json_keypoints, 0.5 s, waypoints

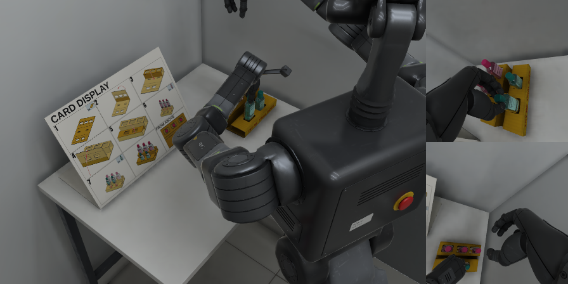R 655 -142 372, -14 0 -99, 99 6 -14, 33, tips 15 23 125, 24 71 125, 7 71 125, -10 40 66, -22 39 59. L 552 -143 120, 1 -1 -100, -87 49 -2, 13, tips 15 -32 124, 24 -60 125, 6 -60 125, -10 -43 56, -22 -42 51. Base. Camera -394 504 1074, 62 -33 -71, -47 -88 0
{"right": {"points": [671.9, -142.0, 491.1, 629.1, -143.9, 375.9, 681.6, -140.6, 368.5], "thumb": [14.7, 22.8, 124.6], "index": [23.9, 71.1, 125.0], "middle": [6.6, 70.7, 125.2], "ring": [-9.7, 40.0, 65.5], "little": [-21.6, 39.3, 59.3]}, "left": {"points": [550.3, -141.6, 239.8, 537.7, -135.4, 119.5, 566.3, -151.4, 120.2], "thumb": [14.6, -32.1, 124.4], "index": [23.9, -59.6, 125.1], "middle": [5.9, -60.0, 125.1], "ring": [-9.9, -43.3, 55.8], "little": [-21.8, -41.6, 51.0]}, "base": [0.0, 0.0, 0.000]}

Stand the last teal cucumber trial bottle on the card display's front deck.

{"right": {"points": [671.9, -142.3, 490.9, 629.1, -144.2, 375.7, 681.7, -140.9, 368.4], "thumb": [14.6, 22.5, 124.1], "index": [23.5, 71.7, 125.5], "middle": [6.5, 70.8, 125.2], "ring": [-9.8, 40.0, 65.7], "little": [-21.4, 39.3, 59.2]}, "left": {"points": [550.8, -141.5, 230.5, 543.7, -138.4, 110.3, 561.2, -148.2, 110.7], "thumb": [15.1, -42.6, 120.8], "index": [22.9, -55.6, 124.2], "middle": [6.0, -54.5, 122.6], "ring": [-10.1, -42.7, 56.3], "little": [-21.3, -41.2, 52.0]}, "base": [-0.2, 0.1, 0.000]}
